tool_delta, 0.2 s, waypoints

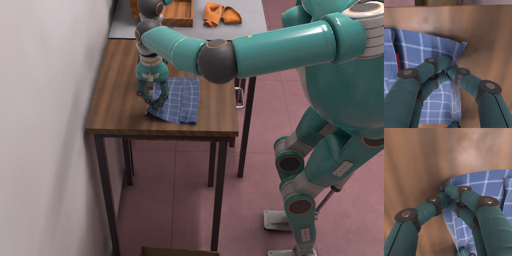R -104 897 1223, 0 100 0, 100 0 -7, 0, tips 0 -6 146, 12 4 147, -12 2 147. L -94 899 1079, 2 100 0, -100 2 7, 0, tips 0 7 146, 12 -5 147, -12 -4 148. Base. Camera 1693, 1 68 73, 100 -2 0

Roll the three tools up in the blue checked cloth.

R500500501498500500501t500514493i500490495m500488494 L501499500500500500501t500486493i500511495m500514494 B499500500
